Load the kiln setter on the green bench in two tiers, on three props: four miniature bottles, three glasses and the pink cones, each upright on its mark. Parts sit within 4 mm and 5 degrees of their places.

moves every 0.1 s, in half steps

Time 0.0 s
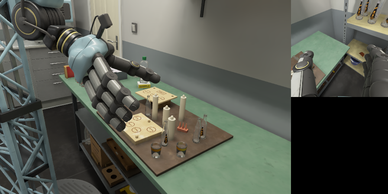C524 R500543355583549475467508406152t500408676i530590678m500590678r470590678e462395383

hold
B496500500
B485500500
B470500500
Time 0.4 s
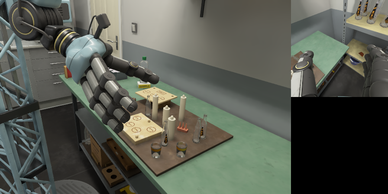C524 R498543353583549475467508406152t500408676i530590678m500590678r470590678e461395381

B456500500
B447500501
B442500501
B441500501
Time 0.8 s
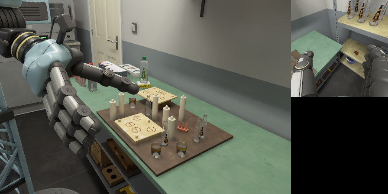C524 R485543333583549475467508406152t500408676i530590678m500590678r470590678e449395364

B444500500
B452500500
B463500500
B478500500
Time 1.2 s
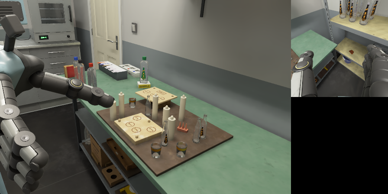C524 R474543318583549475467508406152t500408676i530590678m500590678r470590678e437395347

hold
hold
hold
hold
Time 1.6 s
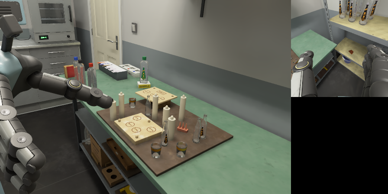C524 R474543318583549475467508406152t500408676i530590678m500590678r470590678e436395346

hold
hold
hold
hold
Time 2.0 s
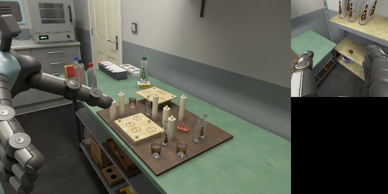C524 R474543318583549475467508406152t500408676i530590678m500590678r470590678e436395346

hold
R509502516499498502500t500502500i500498500m500498500r500498500e524500526
R523504535497498505500t500506500i500494500m500494500r500494500e549500552
R538506560497496509500t500509500i500491500m500491500r500491500e554494570
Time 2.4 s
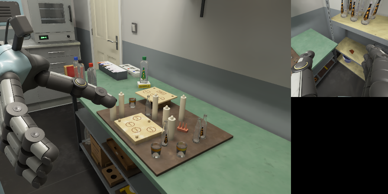C524 R477544322582551476468506405150t500412676i530585679m500585679r470585679e441396351

R549508575495496512500t500510500i500490500m500490500r500490500
R554508584496496514500t500510499i500490499m500490499r500490499e530478573
R556508590494494514500t500508499i500490499m500490499r500490499e524474574
R556508592494492514500t500507500i500490500m500490500r500490500
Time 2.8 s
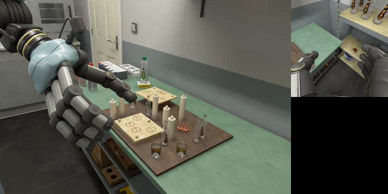C524 R489546340578558477472500404125t500423676i530572678m500572678r470572678e449392366

R559510593496492516500t500506500i500490500m500490500r500490500
R560508591496494516500t500507500i500489500m500489500r500489500
R558508591496494514500t500508499i500489500m500489500r500489500
R558510589496492514500t500508499i500489500m500489500r500489500
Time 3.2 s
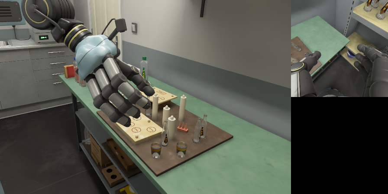C524 R501548359573565479477494403104t500432676i530559678m500559678r470559678e455388384

R558510591496492516500t500508499i500489500m500489500r500489500
R558508589496492516500t500509500i500488500m500488500r500488500
R558508591496492514500t500510500i500488500m500488500r500488500
R558510591496492514500t500511500i500488500m500488500r500488500
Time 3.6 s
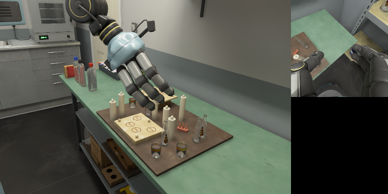C524 R514551378567572481484489402080t500441676i530545678m500545678r470545678e457386402

R558510591496492516500t500510500i500489500m500489500r500489500
R558510591496492516500t500510500i500489500m500489500r500489500e505500588
R558508591496490514500t500510500i500488500m500488500r500488500e505504588
R558508591496490514500t500511500i500488500m500488500r500488500e504510582
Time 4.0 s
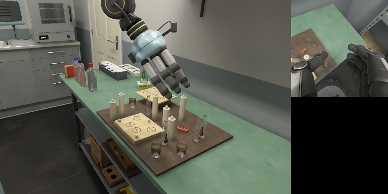C524 R527553398560579483492485401055t500453676i530531678m500531678r470531678e459386420

R560510589498492513500t500512500i500495500m500495500r500495500e502512579
R560510589498492513500t500512500i500495500m500495500r500495500e502516579
R558510591498490513500t500512500e502520579
R558508591498490513500t500512500i500498500m500498500r500498500e502524579
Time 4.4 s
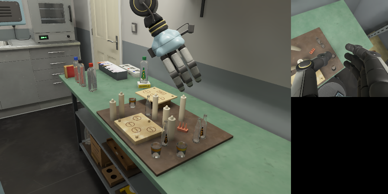C524 R539556417552584486500483401035t500466676i530525678m500525678r470525678e460390437

R557508587498490513500t500506498i500496499m500496499r500496499e502528577
R553508580499490511500t500501500i500499500m500499500r500499500
R546508572499492511500t500501500i500501500m500501500r500501500
R534506552498494509500t500504500i500499500m500499500r500499500
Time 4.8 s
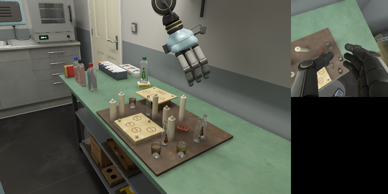C524 R550557433546588488508483402030t500471675i530524678m500524678r470524678e461396451

R523502537499496504500t500515496i500493498m500493498r500493498
R511502516t500501500i500501500m500501500r500501500
Rt500498501
R498500501t500495502
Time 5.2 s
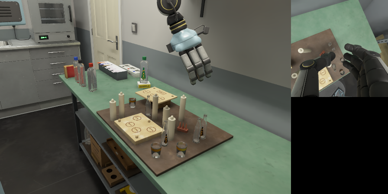C524 R552558436545589488509483402025t500475675i530523678m500523678r470523678e461398455

hold
hold
hold
R498514499
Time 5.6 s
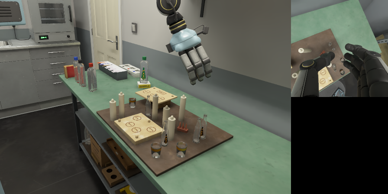C524 R552558436545589488509483402027t500474676i530524678m500524678r470524678e461398455

R496534499500498500500
R492558500
R490576501
R490590501
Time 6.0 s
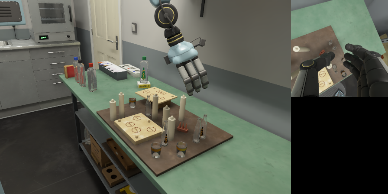C524 R550571437545589489510483402028t500474676i530524678m500524678r470524678e466405454

R494594502
R505584503
R513570502
R513550500
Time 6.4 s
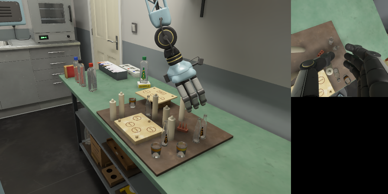C524 R552589437545589489510483402028t500474676i530524678m500524678r470524678e474420455

R511532501
R507514502
hold
R500500500
hold
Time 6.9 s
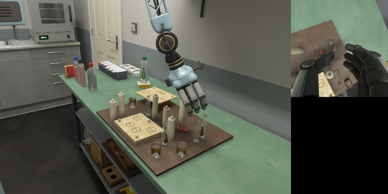C524 R553591437545589489510483402028t500474676i530524678m500524678r470524678e476424455

R502502499
R506518500
R513534500
R521550502
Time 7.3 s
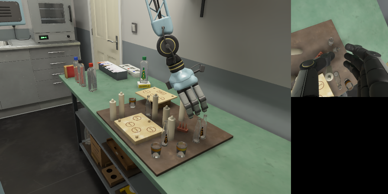C524 R554595437545589489510483402028t500474676i530524678m500524678r470524678e477428454

R526556503
R520548503
R513530502
R506514500
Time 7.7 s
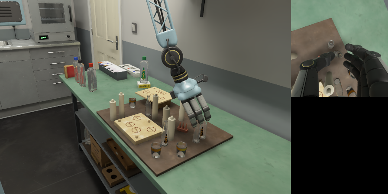C524 R559605438545589489510483402028t500474676i530524678m500524678r470524678e480438455

hold
hold
hold
Rt500503500i500497500m500497500r500497500
Rt500506500i500494500m500494500r500494500
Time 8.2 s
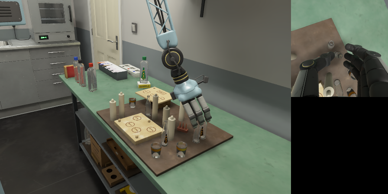C524 R559606438545589489510483402027t500474676i530524678m500524678r470524678e481439455

Rt500510500i500491500m500491500r500491500
Rt500501500i500500501m500500501r500500501
Rt500504499i500498500m500498500r500498500
Rt500502500i500498500m500498500r500498500
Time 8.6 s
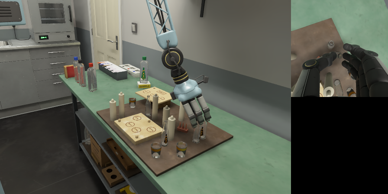C524 R559606438545589489510483402016t500480675i530519678m500519678r470519678e481439455

Rt500504501i500495500m500495500r500495500
Rt500501501i500499500m500499500r500499500
Rt500501499i500500499m500499499r500500499
Rt500504498i500499499m500497499r500499499
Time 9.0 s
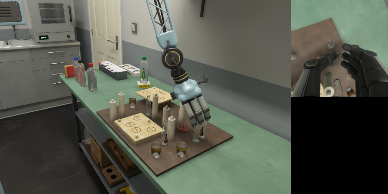C524 R559605438545589489510483402012t500482676i530516678m500518678r470516678e481439455

hold
Rt500504499i500498500m500496499r500498500
Ri500498500r500498500
Rt500504499m500495499
Ri500498500r500498500
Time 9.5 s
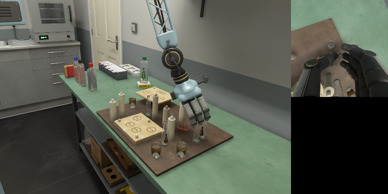C524 R559606438545589489510483402011t500483675i530514677m500517679r470514677e481439455

R500488500
R500468500t500504498m500494498
R493442504500498500500
R482416510r500499500
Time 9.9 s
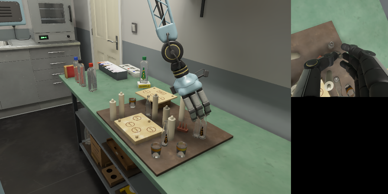C524 R558597438545589489511483402010t500483675i530513677m500517679r470513677e479433454

R466404518500494500500
R446410530500492500500
R426428541500490500500e452416522
R414448548500488500500
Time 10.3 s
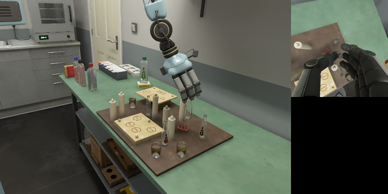C524 R546580445546588492517483403010t500483675i530513677m500517679r470512677e470414456

R406466555501488502500
R401480554499488502500
R402492556498488501500
R400502557500486500500
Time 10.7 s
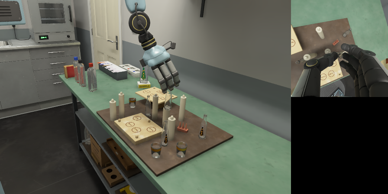C524 R525576457547588496526482405010t500483675i530513677m500517679r470512677e462404464

R400508557500486500500
R401514554501488502500e472498546
R403528554501488502500
R407544552500488500500
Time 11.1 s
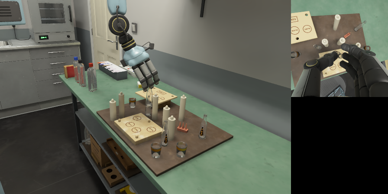C524 R504580469547588501535483408010t500483675i530513677m500517679r470512677e456403472

R423558542500490500500
R446570530501492502500
R468570520501492502500
R486556508500496500500
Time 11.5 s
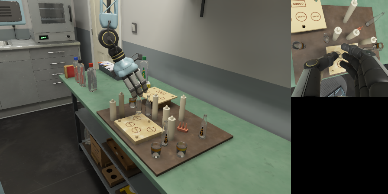C524 R494594475546589503540483410010t500483675i530513677m500517679r470512677e459416481

R494534502
R498514501
hold
hold
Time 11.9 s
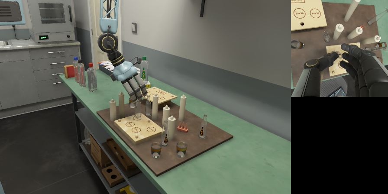C524 R494597476546588503540483410010t500483675i530513677m500517679r470512677e461420482

R496506499
R492514500
R494520502
R499520502e503522510
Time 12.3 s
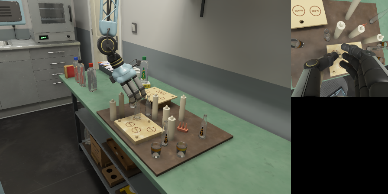C524 R493600476546589504540483410010t500484675i530513677m500517679r470512677e461423483

R500512500e502514506
Re501506502
Rt500503500m500493498
hold
R500502500t500502500m500494498
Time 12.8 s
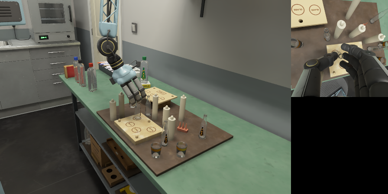C524 R493601476546588504540483410010t500484675i530513677m500518679r470512677e462425484

Rt500501499m500498499
Rt500500499m500501500
Rt500499499i500501500r500501500
Rt500499500i500502500m500501500r500502500
Rt500498500
Rt500496500i500504500m500503500r500504500
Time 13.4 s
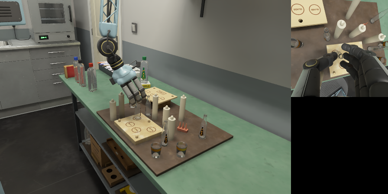C524 R493602476546589503540483410014t500482675i530514677m500520679r470513677e462425484

Rt500492500i500508500m500506499r500509500
Rt500493501i500508501m500504500r500509501
Rm500502500
hold
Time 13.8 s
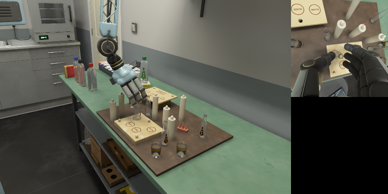C524 R493602476546589503540483410026t500475676i530523678m500524679r470523678e462425484

Ri500502500
Rr500501500
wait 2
R491482497t500498500i500501500m500501499r500502500
R483462492
R477444486r500501500
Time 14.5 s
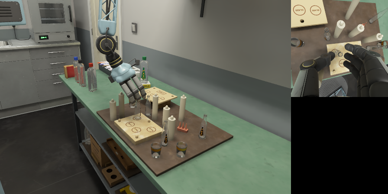C524 R491598475546589504540483410027t500474676i530524678m500524678r470524678e460421483

R477438480500502500500
R492448467500506500500
R512464450501510502500
R538486432501514502500
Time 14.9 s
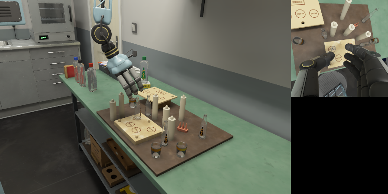C524 R489587468546589502536483408028t500473676i530524678m500525678r470525678e458410477

R555498419499518502500e530498447
R563506410499522502500e533506449
R564506412499522502500
R563508410499522502500
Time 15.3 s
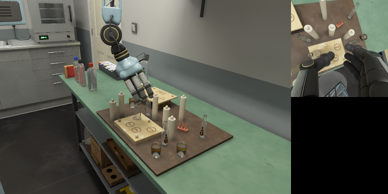C524 R502588450545589495523483404028t500473676i530524678m500525678r470525678e465411465

R564508412501522502500
R560512422501518502500
R554516434498514501500
R540522459498510501500
